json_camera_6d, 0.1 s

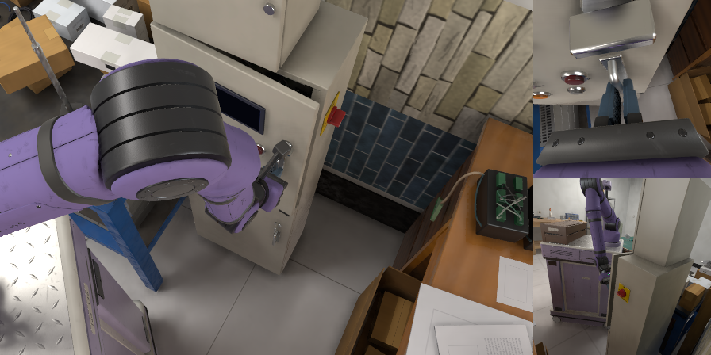R 12 -6 996, 38 -29 88, 85 48 -21, 8. Camera 1726, 5 -46 -88
{"arm": {"position": [0.012, -0.006, 0.996], "rotation": [0.361, -0.826, -0.432, 0.852, 0.481, -0.207], "gripper": 0.008}}

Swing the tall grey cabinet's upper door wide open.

{"arm": {"position": [-0.011, 0.016, 0.982], "rotation": [0.424, -0.787, -0.449, 0.782, 0.568, -0.257], "gripper": 0.000}}
